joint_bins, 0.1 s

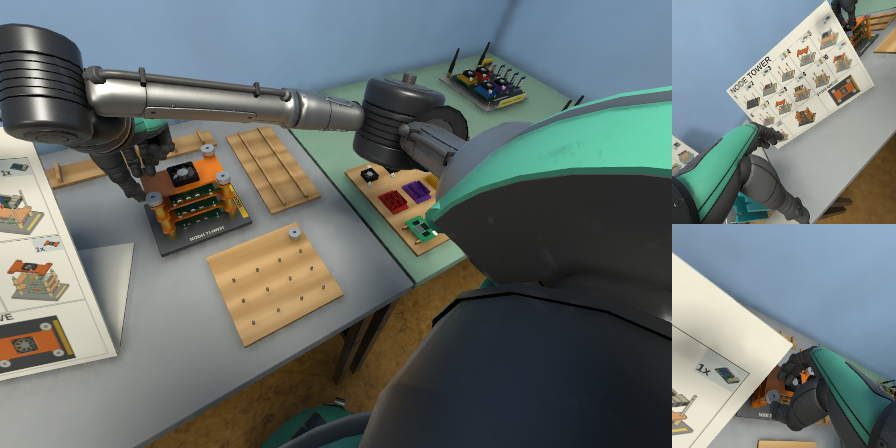R joints 73 36 -66 114 35 -111 91, 509 -120 150, 2 -1 -100, 85 -53 2, 31, tips 15 24 124, 23 70 125, 6 70 125, -10 39 65, -22 39 60. L joints 59 116 -50 127 116 -48 -17, 383 372 213, 0 0 -100, -88 48 0, 96, tips 15 12 123, 21 -106 124, 4 -106 125, -13 -107 122, -28 -104 102. Torso joints 237. Base. Head -46 46. Camera 112 -58 483, 38 -50 -78, -71 -70 10

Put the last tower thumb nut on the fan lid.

128 130 128 130 128 129 127 82 128 128 128 128 128 128 128 128 128 128 128 128 128 128 128 128 128 128 128 128 128 128 255 128 128 128 128 128 128 128 128 128 128 128 128 128 128 128 128 128 128 128 128 128
